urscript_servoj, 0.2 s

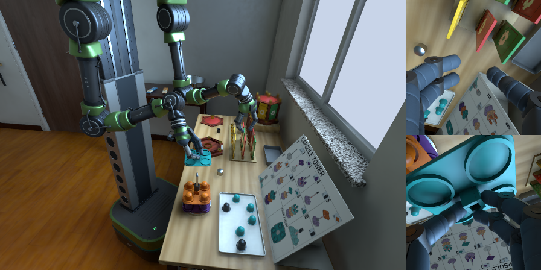R joints -30 -15 128 -34 -94 -72, 429 -80 191, 42 32 -85, -29 93 21, 9, tips 0 -15 145, 12 16 147, -12 6 146. L joints -6 3 116 -27 -88 -131, 521 217 203, 9 -9 -99, 67 74 -1, 30, tips 0 24 146, 12 -23 146, -12 -23 147. Torso joints 664. Base. Camera 809 -675 722, -44 73 -53, 85 53 3
servoj([-0.5242, -0.2576, 2.2383, -0.5976, -1.6406, -1.2629]) # right
rq_move(236) # right
set_thumb([0.000, -0.015, 0.145]) # right
set_index([0.012, 0.016, 0.147]) # right
set_middle([-0.012, 0.006, 0.146]) # right
servoj([-0.0977, 0.0466, 2.0262, -0.4729, -1.5360, -2.2793]) # left
rq_move(194) # left
set_thumb([0.000, 0.024, 0.146]) # left
set_index([0.012, -0.023, 0.146]) # left
set_middle([-0.012, -0.023, 0.147]) # left
set_torso([0.664])
set_base([0.000, 0.000, 0.0000])

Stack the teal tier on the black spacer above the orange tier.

servoj([-0.3267, -0.1966, 2.2848, -0.5382, -1.6500, -1.4421]) # right
rq_move(255) # right
set_thumb([0.000, -0.008, 0.142]) # right
set_index([0.012, 0.007, 0.144]) # right
set_middle([-0.012, 0.004, 0.144]) # right
set_base([0.000, 0.000, 0.0002])
